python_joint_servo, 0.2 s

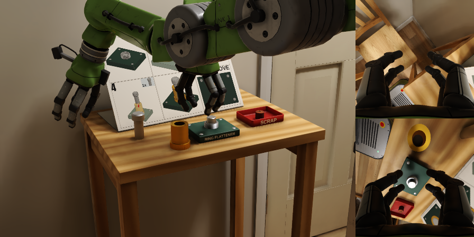R joints -28 7 60 30 41 -119 42, 522 35 86, 0 0 -100, 89 45 0, 49, tips 18 -32 146, 18 32 147, -18 32 146, -18 -32 147. L joints 11 -22 85 36 136 94 -80, 553 358 116, 28 32 -91, 75 -66 0, 50, tips 18 33 147, 18 -33 147, -18 -33 147, -18 33 147. Torso joints 731. Base. Camera -423 559 448, 85 -41 -34, -44 -90 -3
right.servo_j([-0.485, 0.127, 1.042, 0.523, 0.708, -2.084, 0.727])
right.gripper.move(0.049)
right.move_thumb(0.018, -0.032, 0.146)
right.move_index(0.018, 0.032, 0.147)
right.move_middle(-0.018, 0.032, 0.146)
right.move_ring(-0.018, -0.032, 0.147)
left.servo_j([0.196, -0.391, 1.483, 0.626, 2.382, 1.636, -1.404])
left.gripper.move(0.050)
left.move_thumb(0.018, 0.033, 0.147)
left.move_index(0.018, -0.033, 0.147)
left.move_middle(-0.018, -0.033, 0.147)
left.move_ring(-0.018, 0.033, 0.147)
torso.move(0.731)
base.move(0.000, 0.000, 0.000)

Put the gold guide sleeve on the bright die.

right.servo_j([-0.504, 0.148, 0.995, 0.566, 0.724, -2.111, 0.342])
right.gripper.move(0.048)
right.move_index(0.018, 0.033, 0.147)
right.move_ring(-0.018, -0.033, 0.147)
left.servo_j([0.196, -0.391, 1.485, 0.625, 2.382, 1.638, -1.405])
left.move_index(0.018, -0.034, 0.147)
